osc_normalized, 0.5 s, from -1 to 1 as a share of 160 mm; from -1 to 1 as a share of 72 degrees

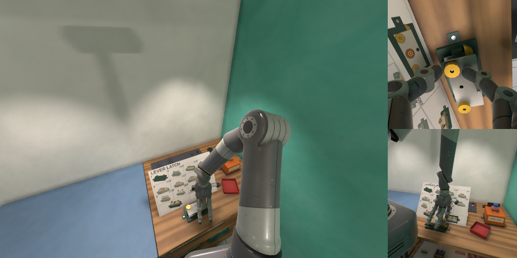R 444 27 78, 0 0 -100, -100 6 0, 29, tips 0 -28 176, 30 116 164, 0 25 178, -30 122 159. Base. Camera 28 143 905, 82 -13 -56, -15 -99 0

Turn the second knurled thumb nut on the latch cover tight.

[0.000, -0.002, 0.002, -0.002, 0.001, 0.227, 0.93, 0.000, 0.058, -0.011, 0.000, 0.008, -0.013, 0.000, -0.064, -0.011, 0.000, -0.005, 0.011, 0.000, 0.000, 0.000]
